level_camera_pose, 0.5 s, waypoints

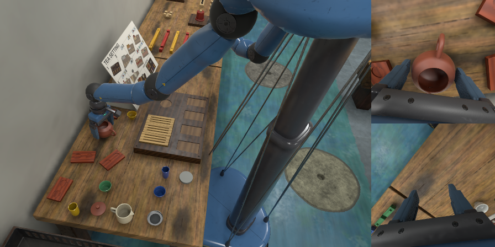R 193 868 1301, 0 100 -1, -70 0 -72, 64. L -309 954 828, 0 100 0, -46 0 -89, 94. Base. Camera 985, 6 73 68, 100 -8 0
R548717575500600499430500428064 L423739457500600500454500411094 B500500500

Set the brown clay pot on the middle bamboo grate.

L423740457500600500454500411075
